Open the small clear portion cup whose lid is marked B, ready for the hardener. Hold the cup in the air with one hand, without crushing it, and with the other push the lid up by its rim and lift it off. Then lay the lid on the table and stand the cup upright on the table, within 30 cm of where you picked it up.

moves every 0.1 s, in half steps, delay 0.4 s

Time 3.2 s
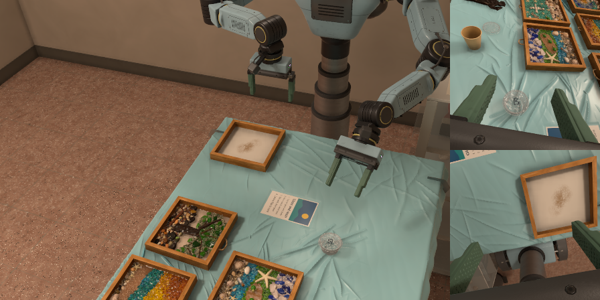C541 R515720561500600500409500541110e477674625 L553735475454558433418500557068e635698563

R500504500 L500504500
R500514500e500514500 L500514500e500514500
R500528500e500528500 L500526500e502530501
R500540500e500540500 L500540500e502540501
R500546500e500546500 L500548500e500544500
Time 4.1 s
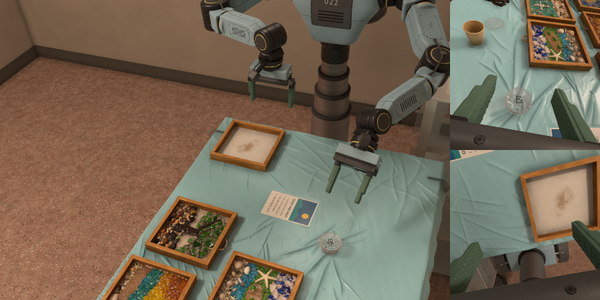C541 R515729561500600500409500541110e477682625 L554743474454557432417500556068e634705562

R500538500e500540500 L500540500e500542500
R500544500e500542500 L500542500e500542500
R500542500e500542500 L500542500e500542500
R500540500e500542500 L500540500e500542500
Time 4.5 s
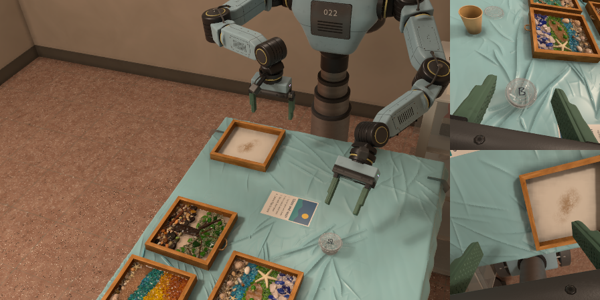C541 R515738561500600500409500541110e477689625 L554753474454557432417500556068e634713562

R500540500e500540500 L500540500e500542500
R500542500e500542500 L500542500e500542500
R500538500e500540500 L500538500e500540500
R500528500e500534500 L500528500e502534499
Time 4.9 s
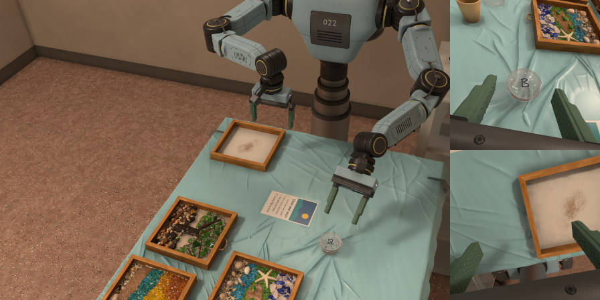C541 R515747561500600500409500541110e477699625 L554762474454557432417500556068e634722563

R500514500
L500502500
hold
R500502500
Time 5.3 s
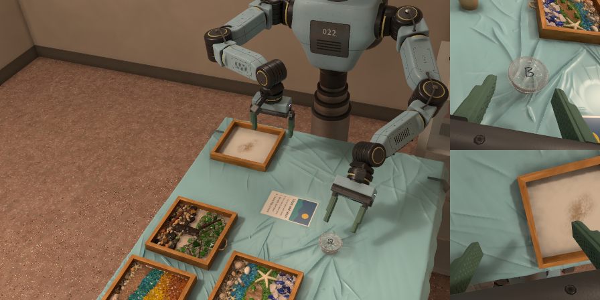C541 R515756561500600500409500541110e477709625 L554771474454557432417500556068e634733562

L500504500
hold
L497508497495500505500
L490518491487500509500
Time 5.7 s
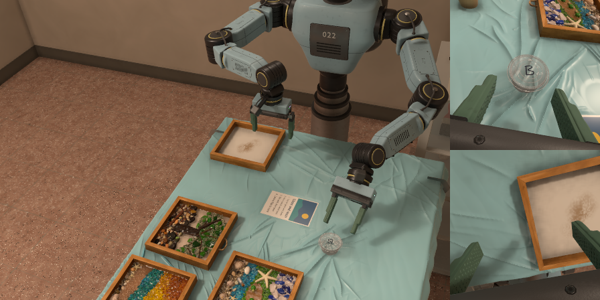C541 R515756561500600500409500541110e477710625 L554771474454557432417500556068e634733562

L485530486480500513500
L480536482475500516494
L481536480480502513500
L481530480490502508500
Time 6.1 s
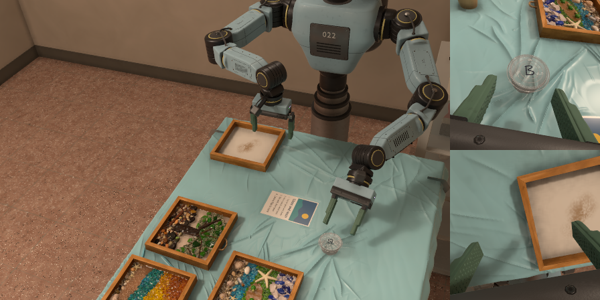C541 R515756561500600500409500541110e477710625 L553773473453553429417500556068e634736563

L486518482495500503495
L489506487
L496500491
hold
